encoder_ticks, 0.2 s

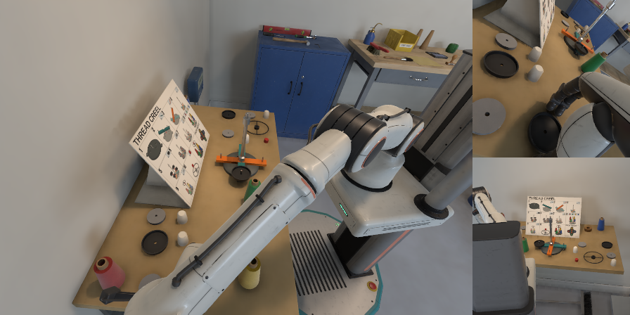R joints -29 65 52 -59 116 111, 651 226 21, 0 0 -100, -43 -90 0, 86, tips 21 13 177, 33 120 178, 9 120 178, -14 57 94, -30 55 84. Torso joints 508. Base. Camera 634 458 666, -18 -72 -66, -98 18 8
1713,2786,2639,1376,3369,3306,86,21,13,177,33,120,178,9,120,178,-14,57,94,-30,55,84,508,0,0,2048

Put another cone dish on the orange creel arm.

1714,2786,2639,1379,3365,3308,83,22,15,177,33,118,178,8,117,178,-14,57,94,-30,55,85,508,0,0,2048
